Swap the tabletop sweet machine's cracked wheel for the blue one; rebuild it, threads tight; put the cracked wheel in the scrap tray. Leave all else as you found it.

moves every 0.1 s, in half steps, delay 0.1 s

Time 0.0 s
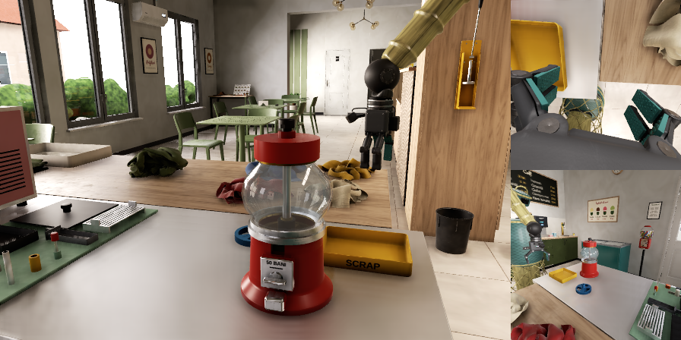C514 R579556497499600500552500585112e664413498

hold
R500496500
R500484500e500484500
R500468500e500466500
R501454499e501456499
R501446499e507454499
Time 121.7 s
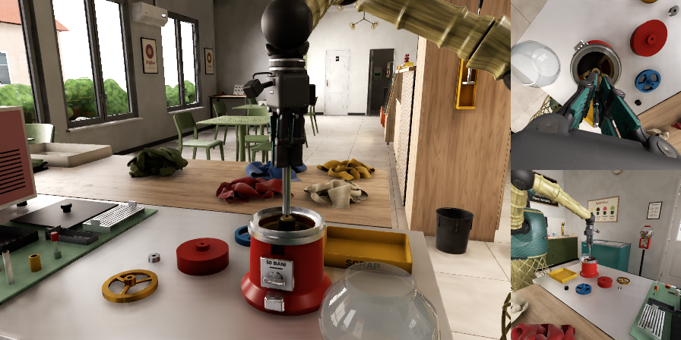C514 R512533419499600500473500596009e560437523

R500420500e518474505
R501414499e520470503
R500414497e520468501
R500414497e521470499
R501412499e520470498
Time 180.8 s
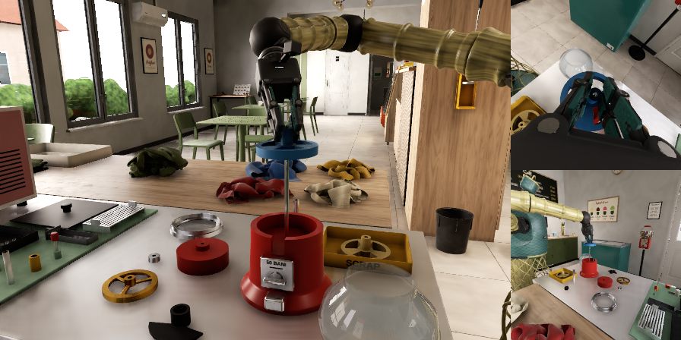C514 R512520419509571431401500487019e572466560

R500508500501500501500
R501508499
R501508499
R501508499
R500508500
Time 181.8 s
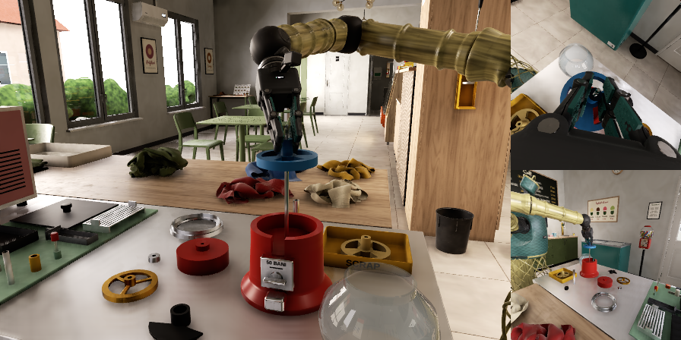C514 R512525419509572431401500487019e571467559

R501508499
R500508500
R500508500
R501508499
R501508499
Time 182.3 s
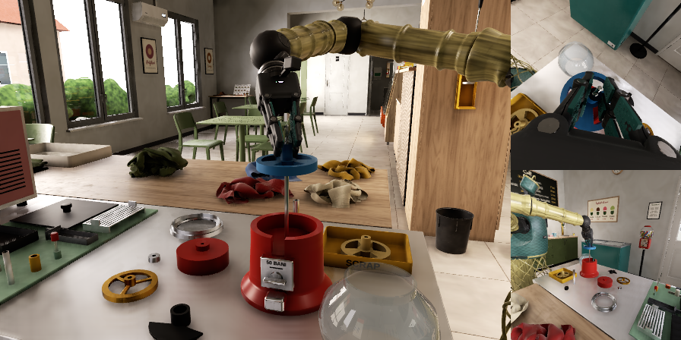C514 R512527420509572431401500487019e571468559

R500508500
R500508500
R501506499
R501506499
R500508500
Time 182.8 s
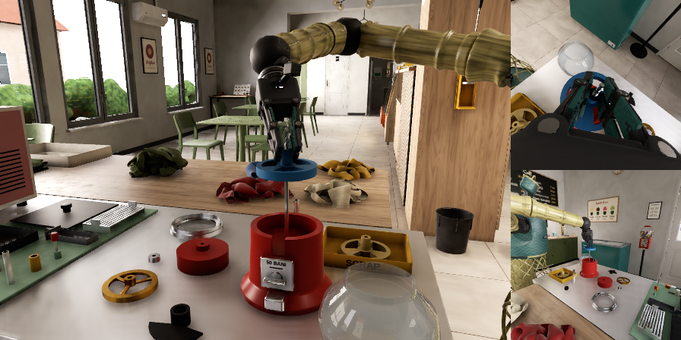C514 R512530420509572431401500487019e571469559

R500508500
R501508501
R503508500
R501508499
R500508500
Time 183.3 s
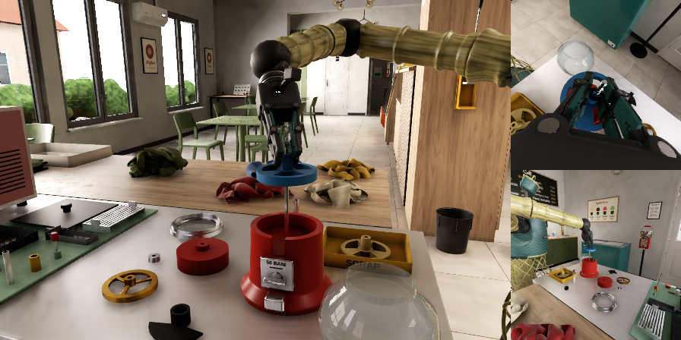C514 R512532420509572431401500487019e571469559

R500508500
R501508501
R501508499
R501508499
R500506500
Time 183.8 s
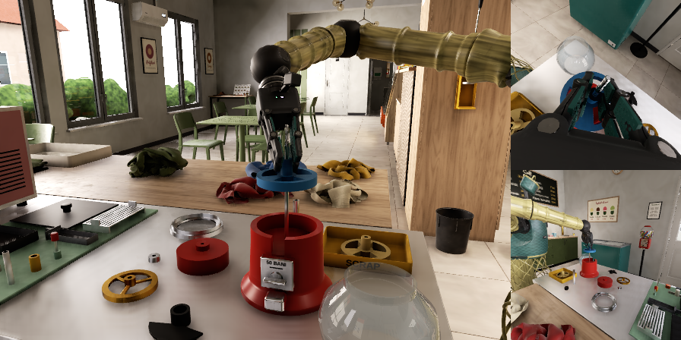C514 R512534420509572431401500487019e570470559

R500506500
R501506499
R501506499
R500506500500500500500
R500504500
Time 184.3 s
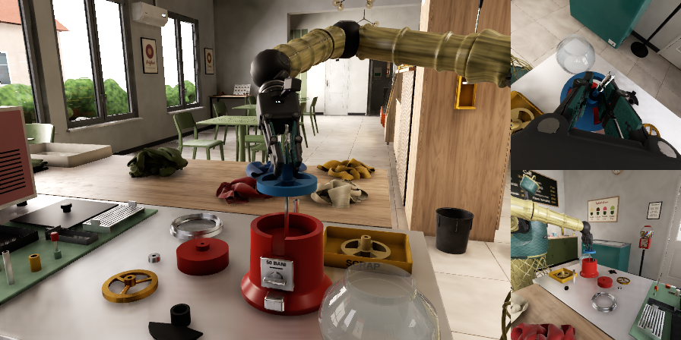C514 R512537420509572431401500487019e570471559

hold
hold
hold
hold
hold
hold
hold
R501498499
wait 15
R501500499503500500500
hold
hold
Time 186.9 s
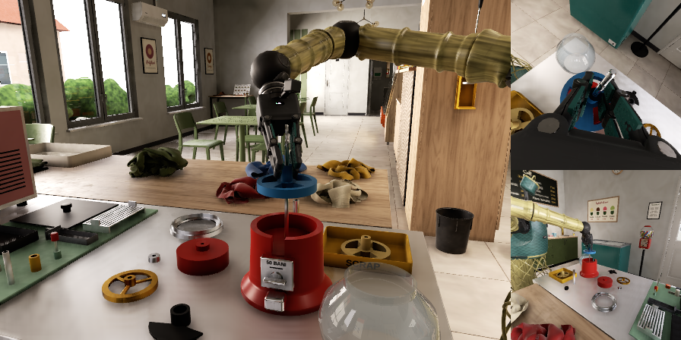C514 R512537419509572432401500487019e570471558

hold
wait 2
R500512500497498500500
R500528500494498500500
R500552500
R500572500
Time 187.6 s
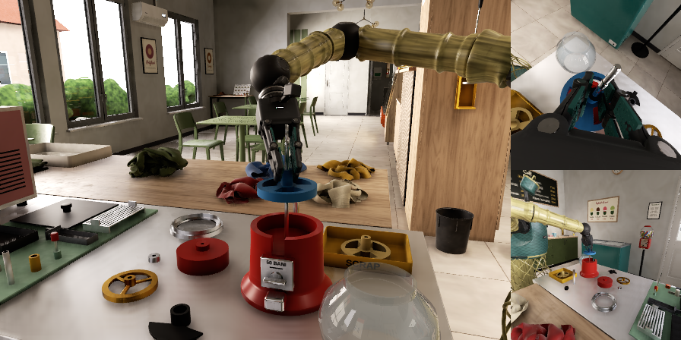C514 R512540419510571431401500486019e569473559

R500580497
R501576499e487536493
R500558500
R500540500
R501524499
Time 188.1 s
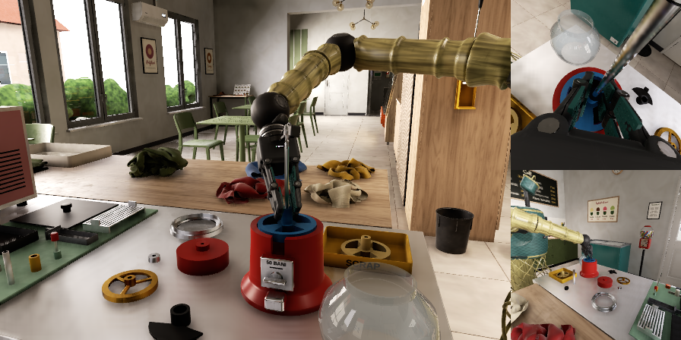C514 R512559420510571430401500486019e566481557

R501514499
hold
hold
R500502500500500500532
hold
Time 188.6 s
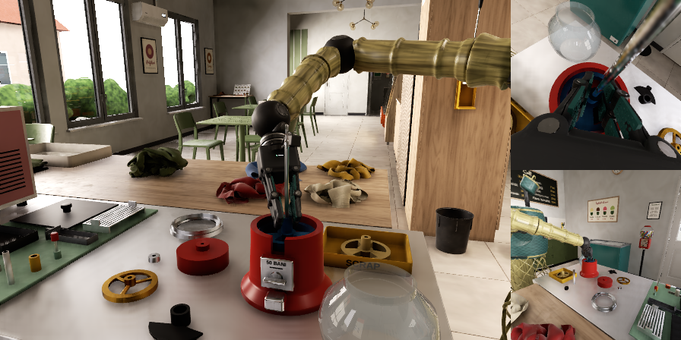C514 R512563419509571430401499486019e566482557

R500502500500500497500
R500498500
R500490508500500500500
R498480521
R495466541
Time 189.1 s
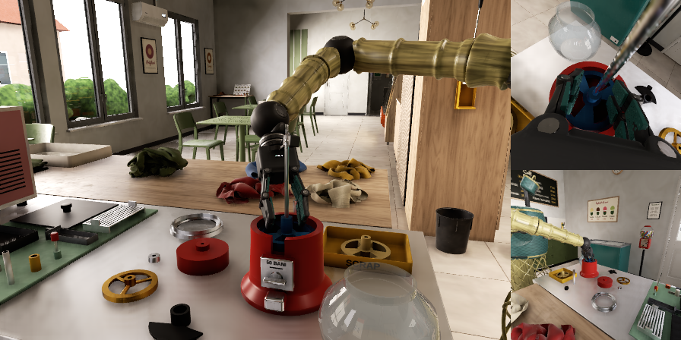C514 R512563420510571430401500486052e567482557

R493456556
R493456556
R492464544
R477480519
R458494499e483508485
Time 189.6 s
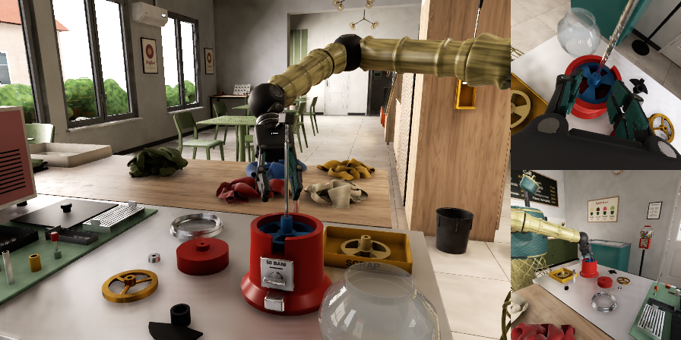C514 R510553433509571430401500487052e575480566

R434506477
R416512464
R406514456
R405516455
R404518453e441524423
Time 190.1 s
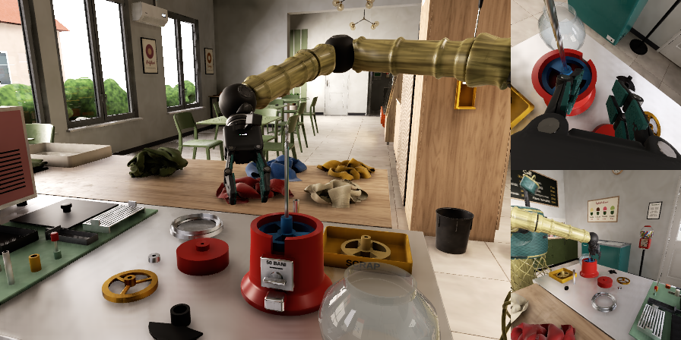C514 R492554428510571430401501486052e564482554

R407524453
R408534455
R415544457
R436556467
R461564479
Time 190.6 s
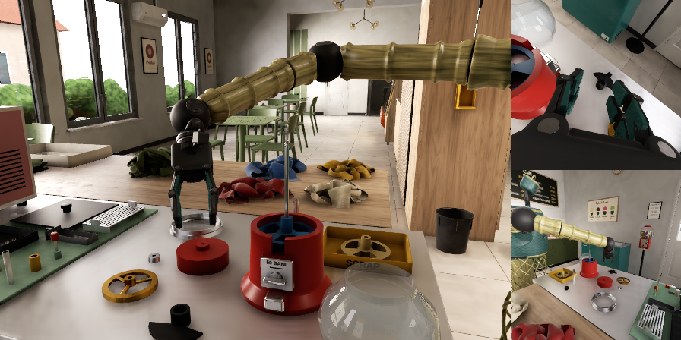C514 R467561416511571430401501486052e549489532

R482572490
R495572491e492546483
R503558489
R503538486
R503516486
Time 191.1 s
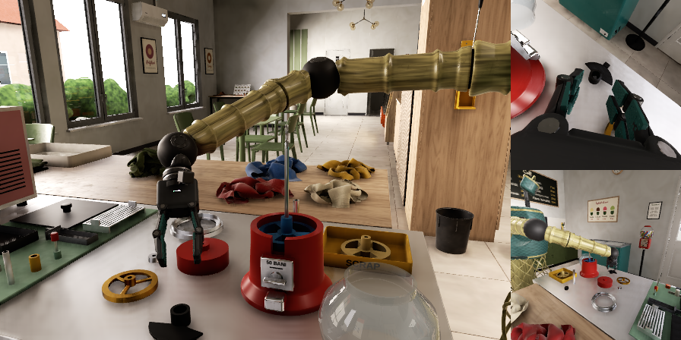C514 R462580412510571430401501486052e545500523

R505510487
hold
hold
hold
hold
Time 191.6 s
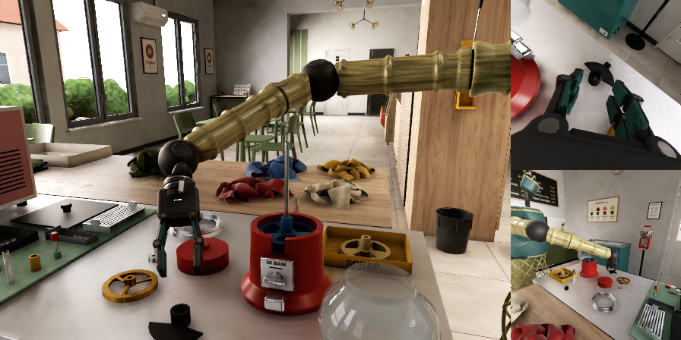C514 R462582410510571430401500486052e544501522

R500506492
R502514482
R505524468
R507532458
R508534454
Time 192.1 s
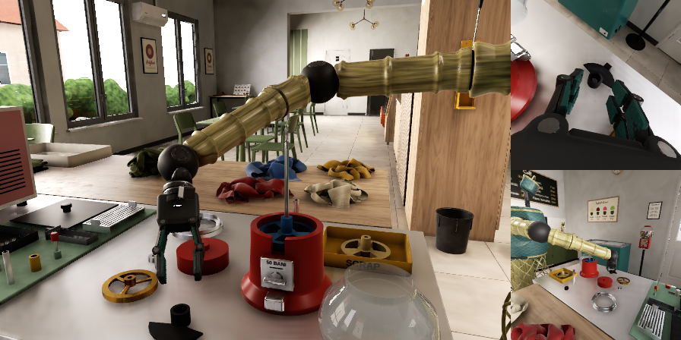C514 R462585406510571430401500486052e543503519

R506530456
R505524468
R505518476
R502510487
R500504492
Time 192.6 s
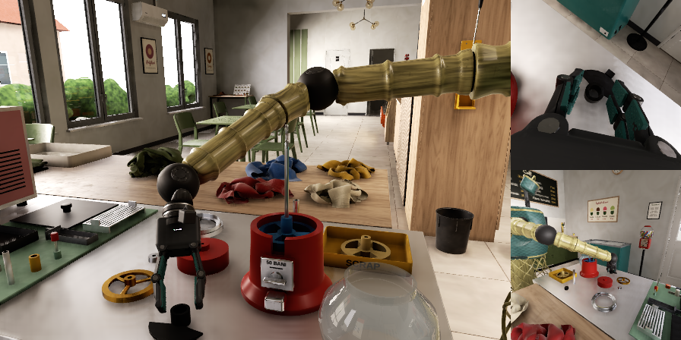C514 R464593396510571430401500486052e541507511

hold
hold
hold
R501498499500500500469
hold
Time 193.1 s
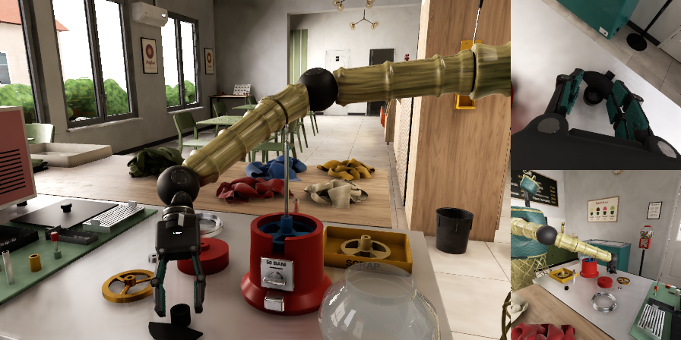C514 R464593395510571430401500486052e541507510

hold
hold
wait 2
R500492500
R500480500
R500458500
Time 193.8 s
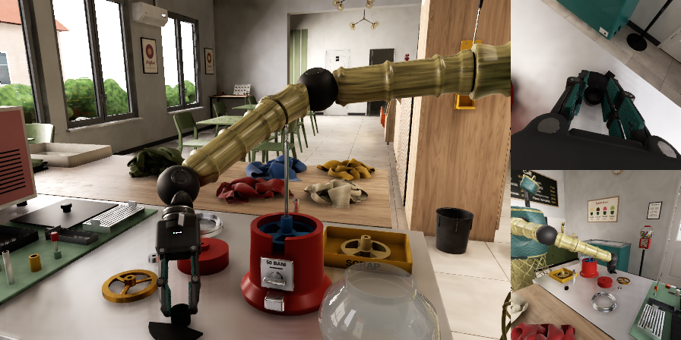C514 R464593395510571430401500486032e541507511

R501434499500498500500e504468516
R504412499
R506398503
R508392503
R513394505
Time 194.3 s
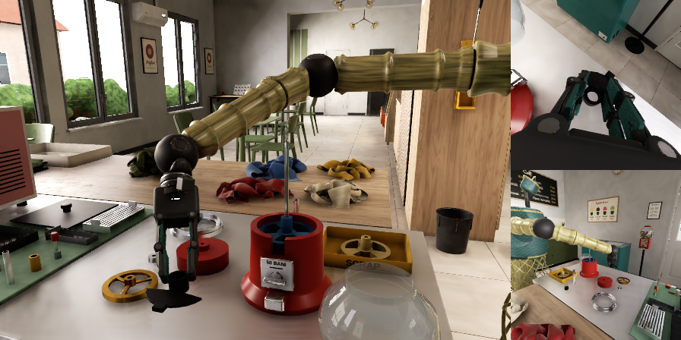C514 R464574396510571430401500486032e542496515

R514394506500498500500e511444523
R518398510e512452527
R524398511499496499500
R529400514
R535402517
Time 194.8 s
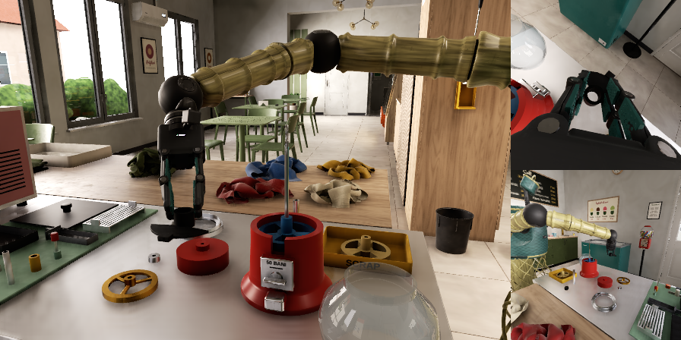C514 R469546398511571430401500485032e545480522

R540402520501498499500
R547406524e530452540
R554412526500496500500e535462549
R561418530e538464552
R567422533e542466556
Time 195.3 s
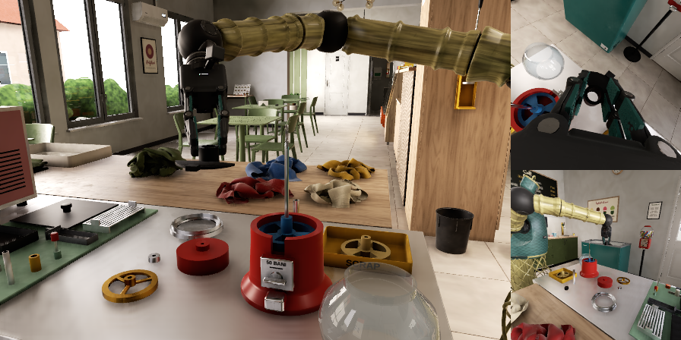C514 R480520404511571430401500483032e553467533

R573432536
R578440539
R582452541501496499500
R582464541
R571486535
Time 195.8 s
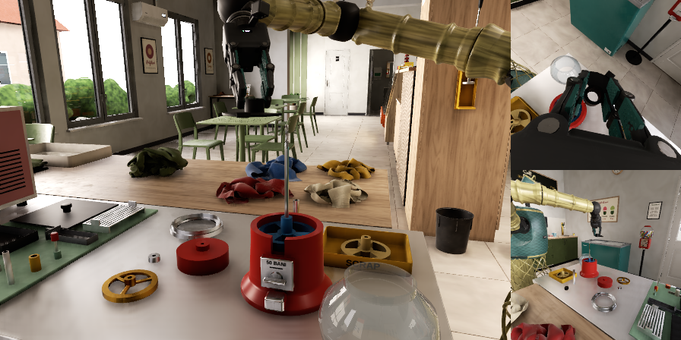C514 R500503414512571430402499482032e566458549

R553512527
R531540515499498499500e513526526
R513566505e500536514
R503582500e491532503
R500584500e491532503
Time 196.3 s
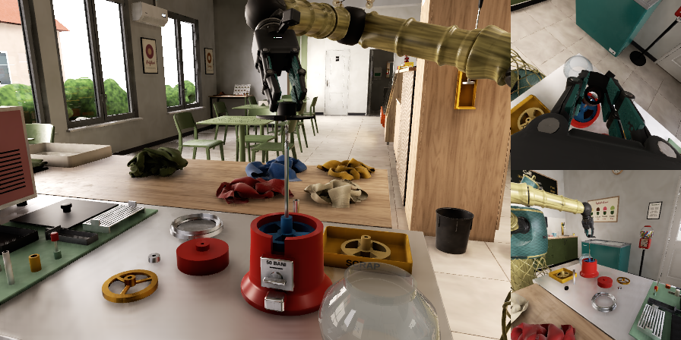C514 R512509420513571430402500481032e573462559

R501580499
R501582499
R500584500
R500584500
R501582499e489534497
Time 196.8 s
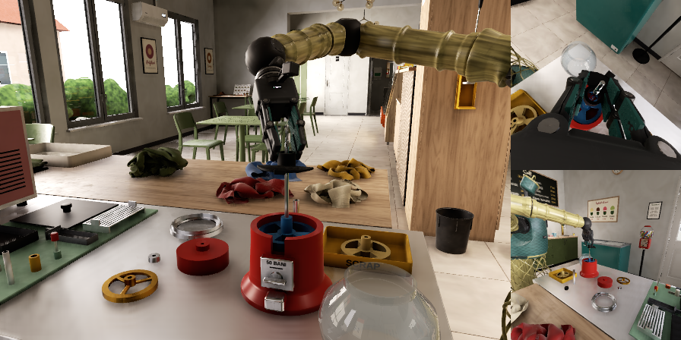C514 R512531420514571430402500481032e570470559

R501576499e490536498
R501564499
R501546499
R501528499
R501516499
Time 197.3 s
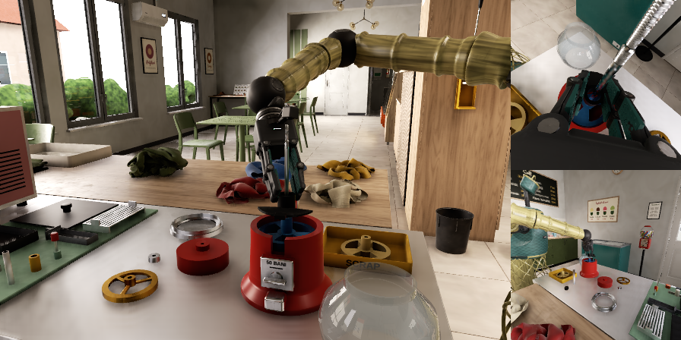C514 R512550420514570430402500481032e567478558

R500510500
hold
hold
hold
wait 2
R501500499
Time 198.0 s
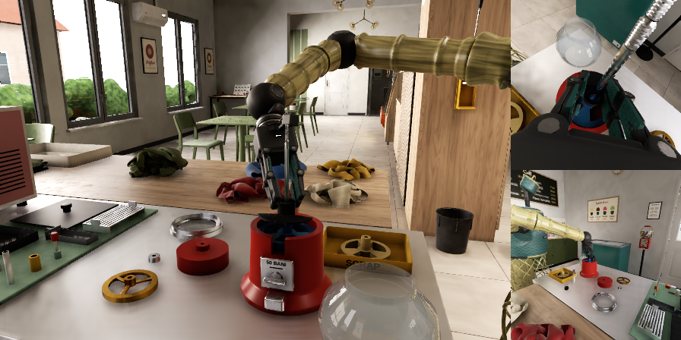C514 R512553420513571431402500481032e567478557

R502502496500502500500
R502504496
R502508496
R501510499
R500510500
R500500500
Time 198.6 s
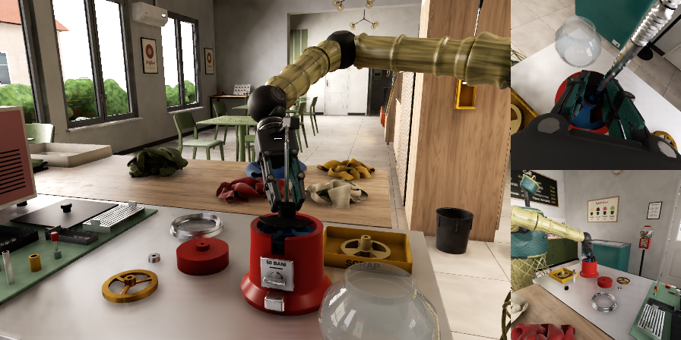C514 R512554420513571430402500482032e567479557

hold
hold
hold
hold
R501498499
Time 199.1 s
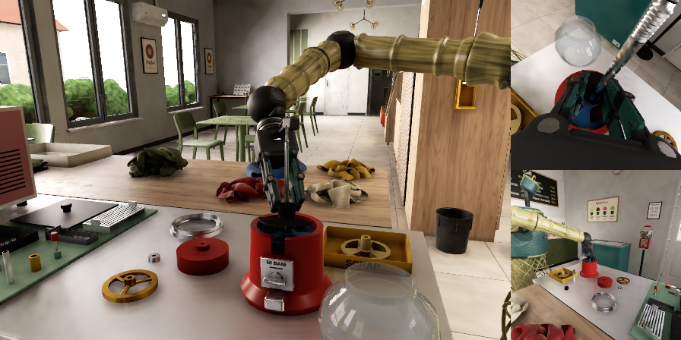C514 R512554420513571430402500482032e567479557

hold
R500498500
R499496501
R500500500
R500506500
R501510499
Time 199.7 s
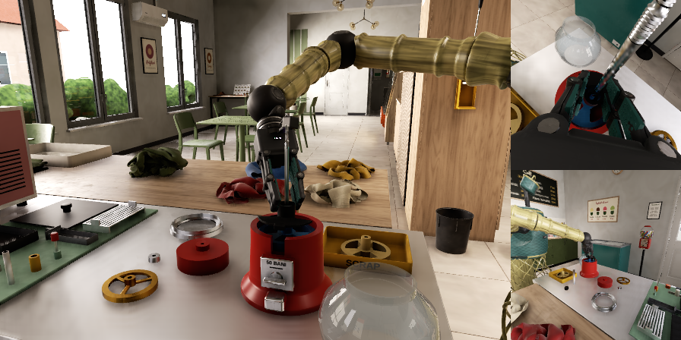C514 R512554420513571430402500482032e567478557

R501512499
R501512499
R500510500
R499510499
R499510499
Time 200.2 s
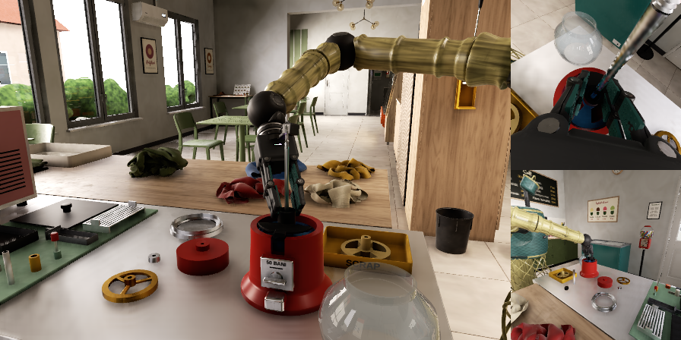C514 R512557420513571430402500482032e566480557

R501510499
R501510499
R501512499
R501512499
R501500499
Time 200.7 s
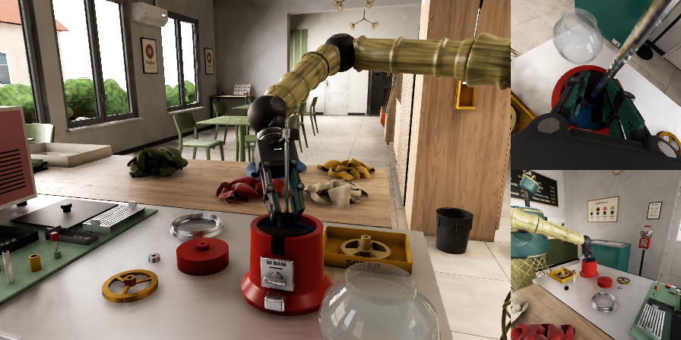C514 R512560420512570430402499482032e566481556

hold
hold
hold
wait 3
R501496499501496499500
R501498499501494499500
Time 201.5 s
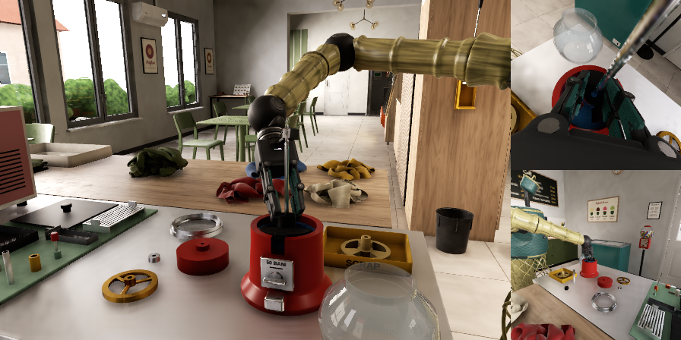C514 R512559420513571430402500482032e566480556

R500502497500496500500
R499508499
R501500499
R501498499
hold
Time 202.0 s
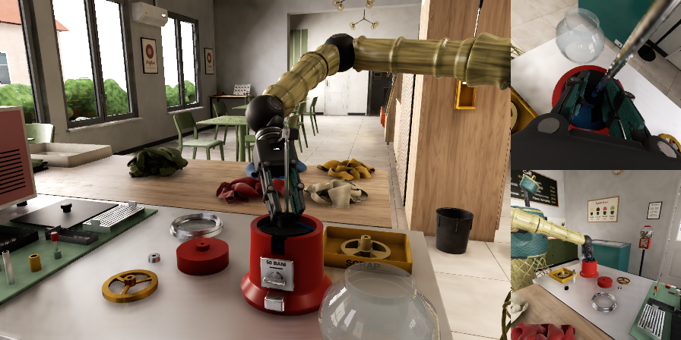C514 R512559420515571431402500479032e565481556

hold
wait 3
R499498499500504500500
R499496499500510500500
R501498499500510500500
R501504499
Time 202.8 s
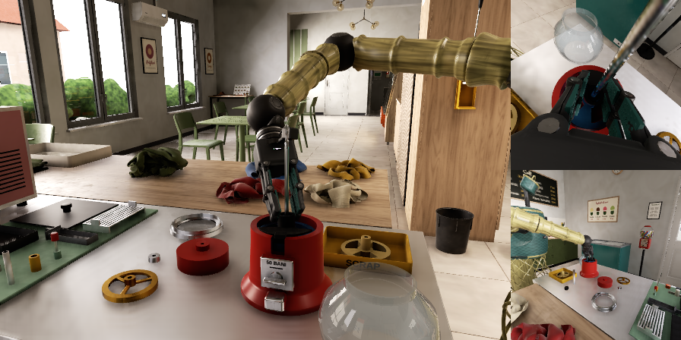C514 R512559420513571431402500482032e566480556

R500512500500502500500
R500512500
R501512499
R501510499
R501508499
